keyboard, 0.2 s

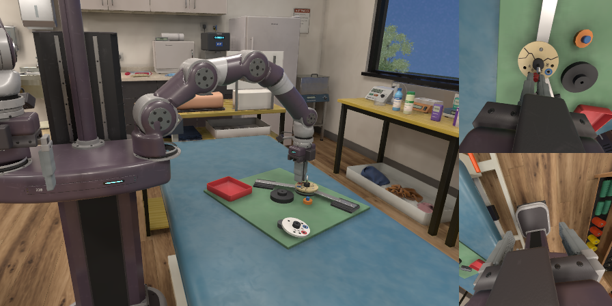R -367 242 516, 0 100 0, -95 0 -30, 94. L 257 464 1075, 1 100 0, -75 0 -67, 10. Base. Camera 518, 0 33 94, 100 -1 0

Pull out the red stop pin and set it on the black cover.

L> a3 r26 s2 q1 x3
